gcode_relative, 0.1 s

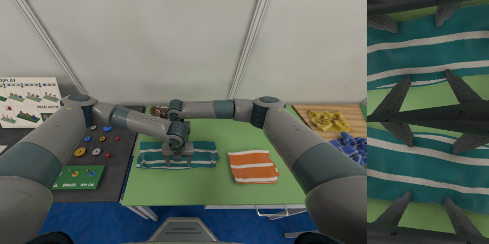R 555 32 815, 0 0 -100, -1 100 0, 83. L 431 24 816, 1 0 -100, 1 -100 0, 86. Base. Head 0 48. Camera 135 0 1466, 67 0 -75, 0 -100 0

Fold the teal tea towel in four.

T1 G91 G1 X-0.2 Y0.1 Z-1.5
T2 G91 G1 X-0.2 Y0.0 Z-1.6 A0.0 B0.1 C-0.2 S86.0
